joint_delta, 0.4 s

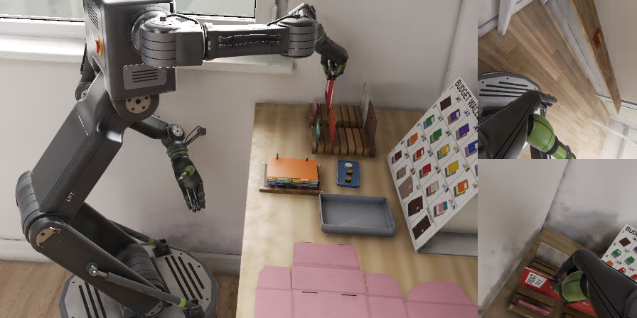R joints 89 11 -97 72 -127 78 -77, 631 -34 934, 9 15 -98, 84 -54 0, 0, tips 15 40 124, 16 53 125, 7 44 64, -10 41 57, -21 41 52. L joints -19 8 -19 81 67 -59 33, 176 -23 607, -40 -91 -8, -52 16 84, 96, tips 15 12 123, 21 -106 124, 4 -106 125, -13 -107 122, -28 -104 102. Torso joints 410. Base. Camera -338 -1427 1616, 37 78 -51, 91 -41 3

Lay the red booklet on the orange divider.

R561551546559585591503500t501513495i502489496m500501498r500502498l500500499 B500500500
